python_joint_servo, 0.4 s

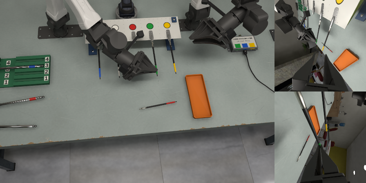R joints 42 7 131 -25 77 71, 353 71 124, 52 77 -37, 0 44 90, 4. L joints -15 -18 117 67 36 2, 281 217 199, 35 -74 -57, 0 61 -79, 30. Camera 807 -85 940, -41 9 -91, 11 99 5
right.servo_j([0.734, 0.114, 2.293, -0.443, 1.342, 1.233])
right.gripper.move(0.004)
left.servo_j([-0.268, -0.311, 2.036, 1.167, 0.632, 0.040])
left.gripper.move(0.030)

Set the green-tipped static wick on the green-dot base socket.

right.servo_j([0.747, 0.104, 2.251, -0.348, 1.375, 1.200])
right.gripper.move(0.000)
